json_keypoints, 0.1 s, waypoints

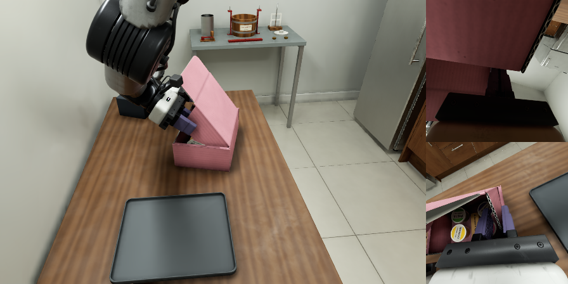R -105 -67 988, 81 -13 -57, -18 -98 -3, 20. L -90 136 972, 99 -11 -11, 10 99 -3, 2. Base. Camera -16 -727 1401, -4 82 -58, 100 4 -1
{"right": {"points": [-203.1, -51.2, 1056.3, -101.7, -47.1, 989.1, -108.9, -86.7, 987.9]}, "left": {"points": [-209.1, 148.9, 985.4, -89.3, 147.1, 971.9, -91.6, 125.2, 972.5]}, "base": [0.0, 0.0, 0.000]}

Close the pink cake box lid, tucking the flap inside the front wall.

{"right": {"points": [-241.3, -56.1, 1090.2, -140.4, -29.0, 1018.8, -149.4, -108.7, 1020.8]}, "left": {"points": [-209.1, 147.8, 986.8, -89.7, 145.8, 971.4, -91.7, 125.9, 972.0]}, "base": [0.0, 0.1, 0.000]}
